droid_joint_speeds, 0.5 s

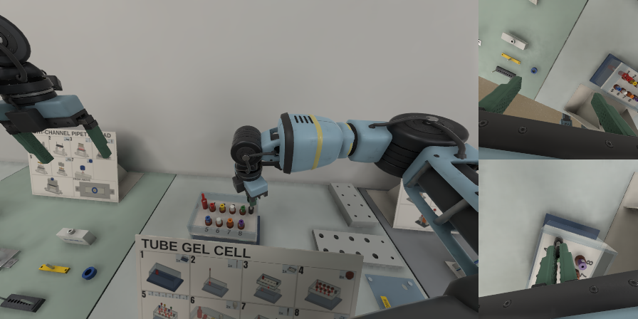R joints 115 26 -99 102 -88 88 -29, 463 -106 1007, 3 -11 -99, -97 -24 -1, 7. L joints 129 47 -87 87 -76 108 -137, 504 298 1201, 0 0 -100, 0 -100 0, 110. Torso joints 472. Base. Camera 154 -15 1407, 79 -13 -60, -17 -99 0

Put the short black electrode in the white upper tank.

[0.00, 0.00, 0.00, 0.01, -0.01, 0.00, 0.01, 0.73, 0.00, 0.00, 0.00, 0.00, 0.00, 0.00, 0.00, 0.00, 0.000, 0.000, 0.000, 0.000]
